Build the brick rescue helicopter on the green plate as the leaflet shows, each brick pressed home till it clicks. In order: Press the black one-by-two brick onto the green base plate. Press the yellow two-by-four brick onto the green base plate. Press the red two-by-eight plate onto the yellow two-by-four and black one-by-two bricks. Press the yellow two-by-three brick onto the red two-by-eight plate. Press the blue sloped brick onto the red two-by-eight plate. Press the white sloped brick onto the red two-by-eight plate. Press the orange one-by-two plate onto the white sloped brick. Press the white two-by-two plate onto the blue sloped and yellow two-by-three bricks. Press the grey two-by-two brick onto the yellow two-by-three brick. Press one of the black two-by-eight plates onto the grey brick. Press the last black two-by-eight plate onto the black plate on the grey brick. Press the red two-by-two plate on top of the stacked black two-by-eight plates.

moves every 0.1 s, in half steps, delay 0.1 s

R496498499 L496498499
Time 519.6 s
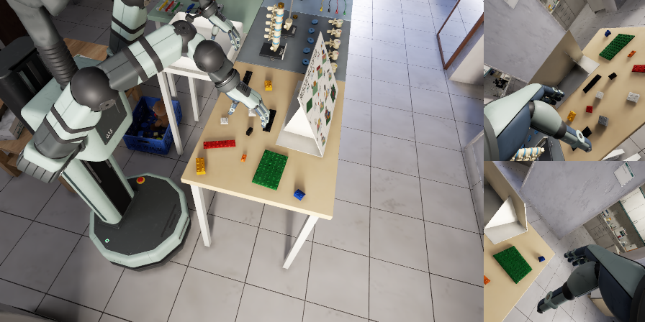C556 R507646387500600500597500475081t513490603i518589604m503590605r489590602e423606366 L486660490499600499403499525080t513510603i518411604m503411605r489410602e429593449

R496494499 L496494499
R496484499e502488501 L498482499e502486501
R496470499e503470499 L499468497e504470499
R497458497e502460501 L497458497e503460499
R497448497e501462509 L497448497e497458501
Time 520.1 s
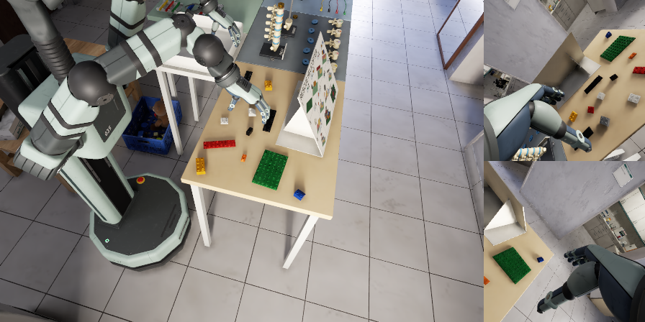C556 R507639387500600500597500476081t513490603i518589604m503590605r489590602e423600366 L486654490499600499403499525080t513510603i518411604m503411605r489410602e428587449

R496450499e503464510 L496448499e497460501
R496456499e502464505 L496456499e502460501
R498460499e502462501 L498460499e504460501
R499460497e502462501 L499458497e504460501
R496456499e502462501 L496456499e502460501
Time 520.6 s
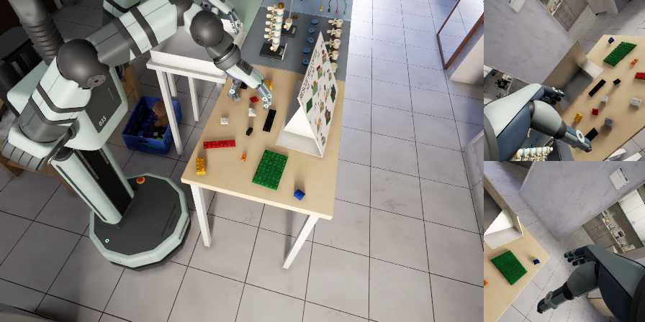C556 R507627387500600500597500476081t513490603i518589604m503590605r489590602e422589367 L486641490499600499403499525080t513510603i518411604m503411605r489410602e428575449

R494458498e502462501 L496458499e502460501
R496458499e502462501 L496458499e502460501
R497460497e504462501 L496460499e504462501
R496466499e504462495 L498464499e506462500
R496480499e505468491 L499478497e511470500
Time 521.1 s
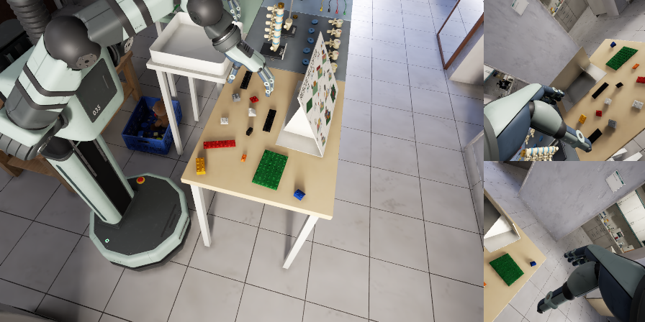C556 R507616387500600500597500476081t513490603i518589604m503590605r489590602e423578367 L486630490499600499403499525080t513510603i518411604m503411605r489410602e428564449

L497492497
hold
hold
hold
hold
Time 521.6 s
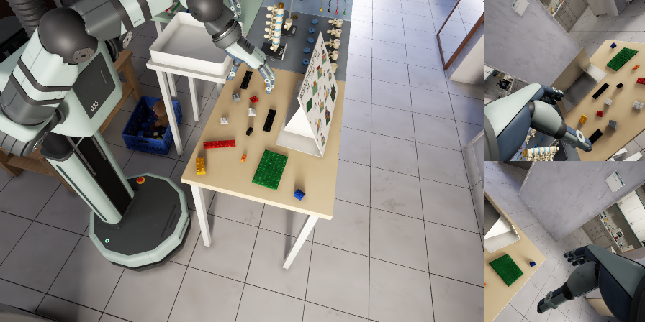C556 R507616387500600500597500476081t513490603i518589604m503590605r489590602e423576366 L486630490499600499403499525080t513510603i518411604m503411605r489410602e429562449

B502502497
B508507484
B516515466
B523522453
B525524450
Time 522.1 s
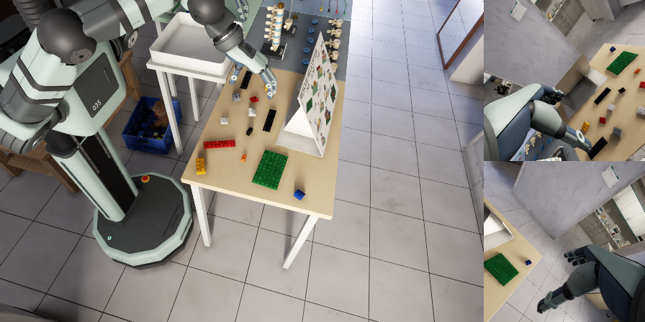C556 R511615379500600500594500467081t513490603i518589604m503590605r489590602e426576366 L499629483499600499406500533080t513510603i518411604m503411605r489410602e440563448

B521520458
B513512473
hold
hold
hold
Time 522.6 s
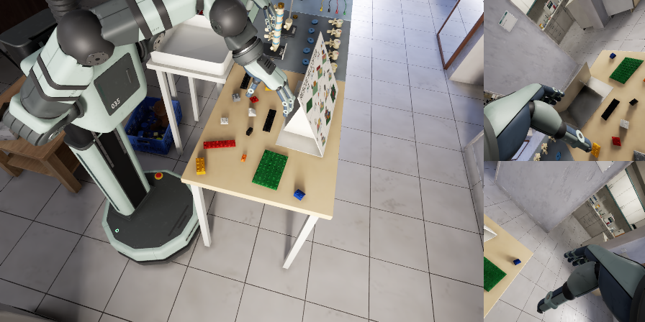C556 R516615371500600501591500459081t513490603i518589604m503590605r489590602e428575364 L513629475499600500409499541080t513510603i518411604m503411605r489410602e449562445

hold
hold
hold
hold
hold
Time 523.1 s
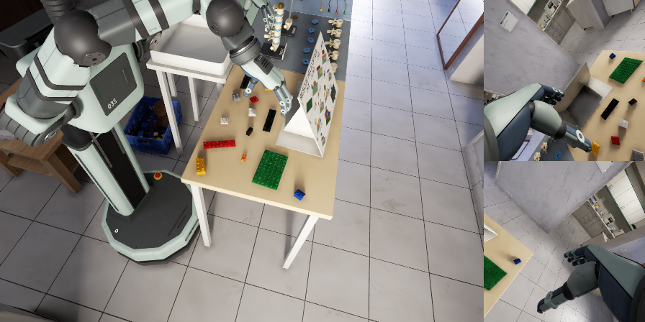C556 R517616371499600500591501459081t513490603i518589604m503590605r489590602e429576365 L514630476498600499409499541080t513510603i518411604m503411605r489410602e449563446

hold
hold
L515500486499498497500
L534500470499494496500
L552498450498490493500
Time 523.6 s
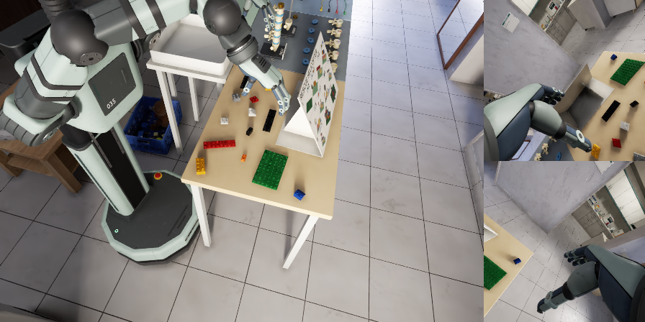C556 R516615371500600500591500459081t513490603i518589604m503590605r489590602e429576365 L516630473501600499408501539080t513510603i518411604m503411605r489410602e450563443

L565496436497486490500
L572496430497484490500
L572496428498484489500
L573496431498486489500
L573498431498486489500
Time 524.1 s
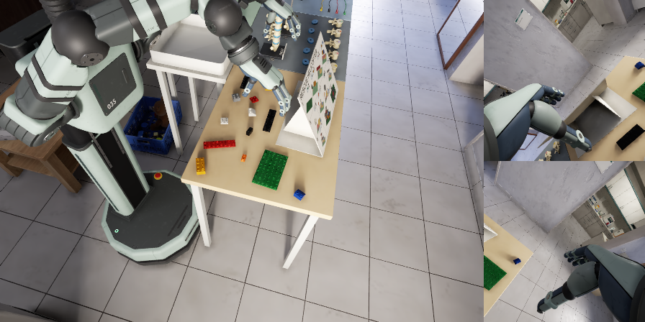C556 R515615371500600500591500459081t513490603i518589604m503590605r489590602e429576365 L537629454509600497404510526080t513510603i518411604m503411605r489410602e453569432

L574498429498484489500e513524469
L574498429498484489500e510514484
L574496429498484487500e511508498
L572496430498484487500e518508504
L572496430500486487500e528516504
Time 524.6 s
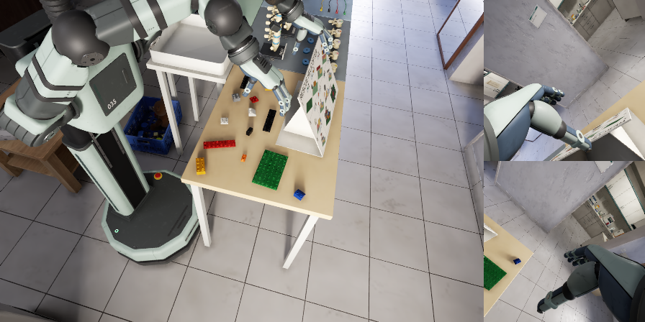C556 R516615371500600500591500459081t513490603i518589604m503590605r489590602e429576365 L558629434520598497403520512080t513510603i518411604m503411605r489410602e457573428

L572496430500486489500
L570496434500486489500
L564498438500486489500
L544498454501490492500
L525496471500494494500
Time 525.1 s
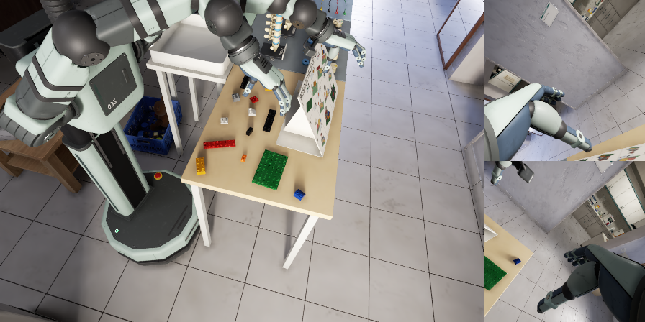C556 R516616371500600500591500459081t513490603i518589604m503590605r489590602e429576365 L577629418528596500404528500080t513510603i518411604m503411605r489410602e467583425

L509496486
hold
hold
hold
hold
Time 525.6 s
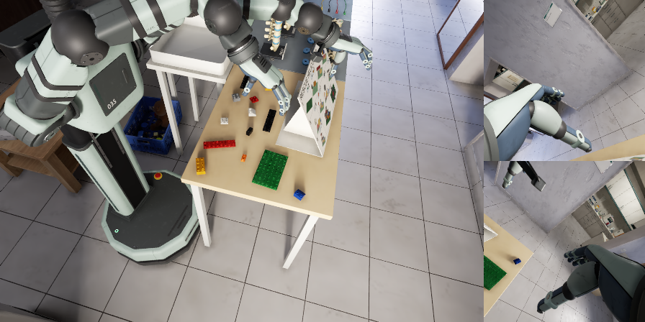C556 R515615371500600500591500459081t513490603i518589604m503590605r489590602e429576365 L578629416530595500405530498080t513510603i518411604m503411605r489410602e468584425

hold
L494496500
hold
hold
hold
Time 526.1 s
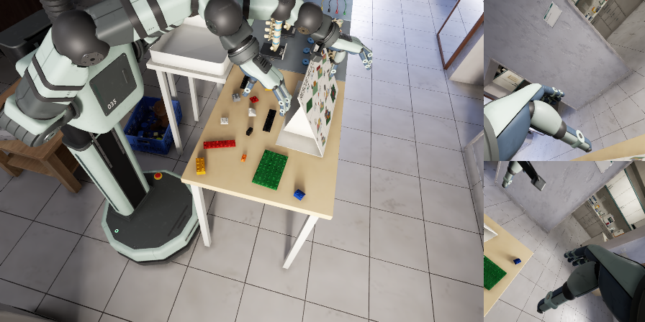C556 R516615371500600500591500459081t513490603i518589604m503590605r489590602e429576365 L578629416530595500405530499080t513510603i518411604m503411605r489410602e468584425

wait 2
Li501500500r500507501
Lm501500500r500532497
Li502500500m502500500r501553476
Lr502548460
Lr502526457
hold
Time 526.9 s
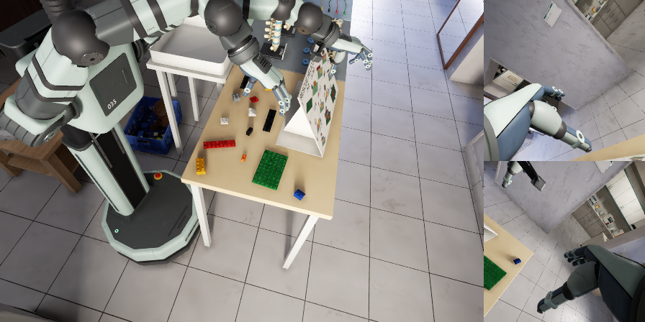C556 R516615371500600500591500459081t513490603i518589604m503590605r489590602e429576365 L578629416530596500405530498080t513510603i520411604m505411605r491464574e468584425

hold
Lr500500496
R490508492500498500500 L488506498t500497501i500506501m500503500
R480522480500496500500 L476518496501504503500t500493501i500510501m500507500
R465538462500492500500 L457536489501508504500t500490501i500512501m500510500
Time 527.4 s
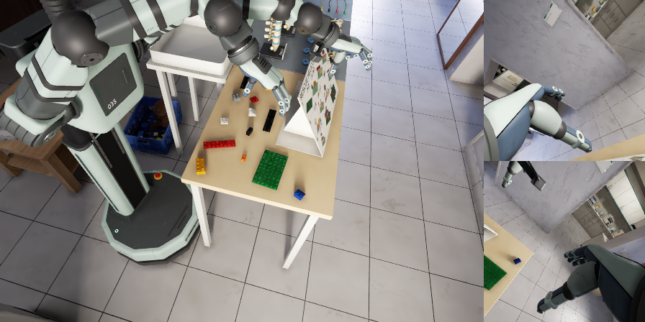C556 R515617370500600500592500460081t513490603i518589604m503590605r489590602e427575360 L577630416529596500404529499080t513509604i520414605m505412605r492466555e466583424

R451554447500486500500 L440556485501510504500t500489500i500511500m500511500e473480493
R444564438500484500500 L430568482500512506500t500489500i500511500m500511500e473472505
R441570439500484500500 L428572483502514507500t500489500i500511500m500512500e480474514
R442572441500484500500 L429574485502514507500t500489500i500511500m500512500e488478521
R442570441500482500500 L428574487501514509500t500488500i500507500m500512500e497480527
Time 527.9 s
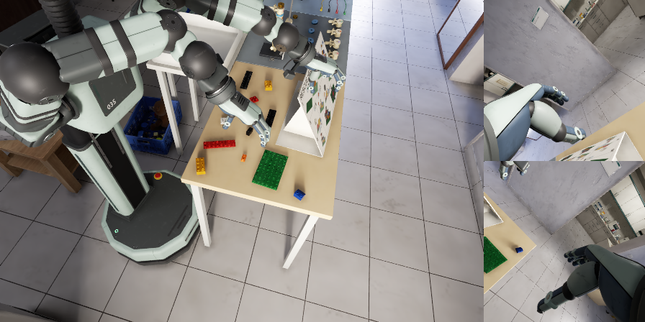C556 R502633355500600500596500472081t513490603i518589604m503590605r489590602e417577330 L560647412524597498403524510050t513493605i520432606m505429605r492466555e459576425

R442570441499482502500 L428574487501514509500t500490500i500505500m500505500e506484532
R442570441499484502500 L430572488502514507500t500497500i500504500m500505500e509492522
R445568440500484500500 L430574494502514507500t500497500m500503500e509504505
R445568440502484501500 L433576504501514509500t500498499i500503499
R443570439500484500500 L436578513501514509500t501487497i500507498m500507498r500500498
